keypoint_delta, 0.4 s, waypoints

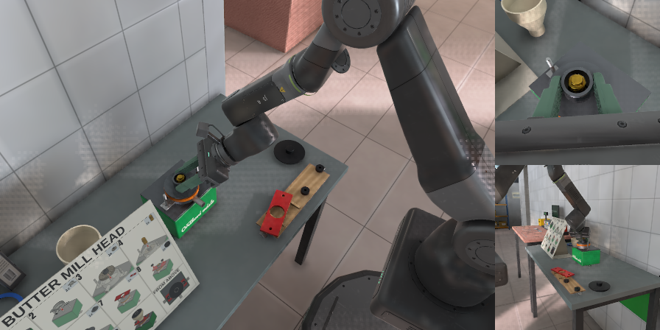R -135 727 531, -78 62 -12, -15 0 99, 37. Base. Camera 868, 2 78 62, 100 -3 0

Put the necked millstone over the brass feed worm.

R500504500502500488498500512 B500500500
